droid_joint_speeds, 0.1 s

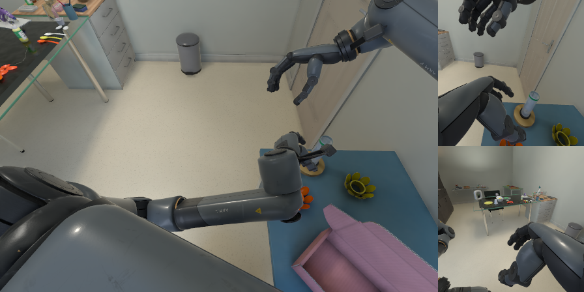R joints 78 40 -58 79 126 -73 -11, 543 48 368, -55 17 -82, 29 96 1, 55, tips 16 11 124, 27 82 125, 6 83 125, -16 82 121. L joints 12 14 -55 118 -23 -79 114, 495 -61 223, 36 -60 -71, -81 -59 9, 47, tips 17 -3 124, 27 -89 125, 6 -44 75, -13 -40 67. Torso joints 717. Base. Head 25 55. Camera 118 30 700, 52 24 -82, 42 -91 0

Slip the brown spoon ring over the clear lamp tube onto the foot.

[-0.01, 0.05, 0.00, 0.10, 0.00, 0.03, 0.04, 0.43, 0.000, 0.000, 0.000, 0.000, 0.000, 0.000, 0.000, 0.000, 0.000, 0.000, 0.000, 0.000, -0.02, 0.01, -0.02, 0.04, -0.03, -0.02, 0.00, 0.51, 0.000, 0.000, 0.000, 0.000, 0.000, 0.000, 0.000, 0.000, 0.000, 0.000, 0.000, 0.000, 0.000, -0.233, 0.000, 0.00, 0.00, 0.00]
